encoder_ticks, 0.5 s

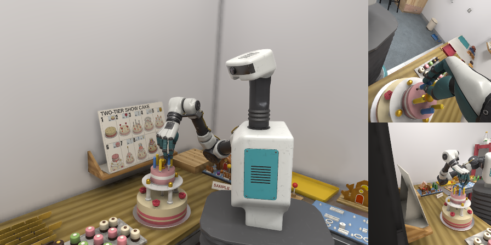R joints 41 48 137 109 -103 -12, 352 -191 280, 1 8 -100, 11 99 8, 2, tips 15 37 124, 24 52 125, 6 57 125, -10 43 56, -22 42 51. Torso joints 305. Base. Camera 69 837 691, 21 -95 -25, -97 -23 4
2509,2595,3609,3290,872,1916,2,15,37,124,24,52,125,6,57,125,-10,43,56,-22,42,51,305,0,0,2048

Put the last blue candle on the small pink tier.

2479,2599,3607,3277,889,1890,0,13,47,121,23,50,124,6,48,121,-10,44,55,-22,42,51,305,0,0,2048
